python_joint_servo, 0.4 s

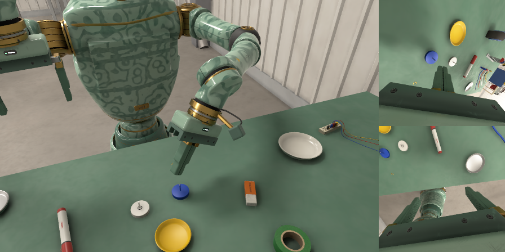R joints 135 50 -96 98 160 -131 98, 503 -268 217, 0 0 -100, 0 -100 0, 110. L joints 102 13 -84 63 121 -73 81, 661 -34 68, 15 -55 -82, 20 -80 57, 0. Torso joints 206. Camera 1034 -152 459, -75 30 -58, 40 92 -4
right.servo_j([2.362, 0.869, -1.682, 1.708, 2.796, -2.293, 1.702])
right.gripper.move(0.110)
left.servo_j([1.782, 0.220, -1.464, 1.093, 2.117, -1.282, 1.413])
left.gripper.move(0.000)
torso.move(0.206)

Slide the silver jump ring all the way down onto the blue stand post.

left.servo_j([1.628, 0.265, -1.315, 1.027, 2.130, -1.125, 1.135])
